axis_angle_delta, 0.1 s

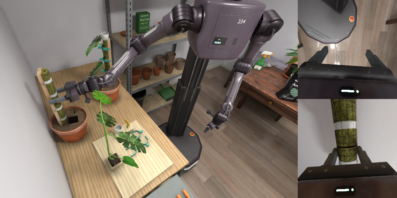R 250 -850 1099, 29 -94 -16, 96 29 -1, 56. L 141 168 666, -27 9 -96, -44 88 20, 110. Base. Camera 870 -473 1665, -72 12 -68, 9 99 8

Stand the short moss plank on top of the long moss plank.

right position: 0.0 0.0 -0.1; rotation: 0.93 -0.37 -0.04 0.2; gripper: 7.4
left position: 0.0 0.0 0.0
base: 0.0 0.0 0.0
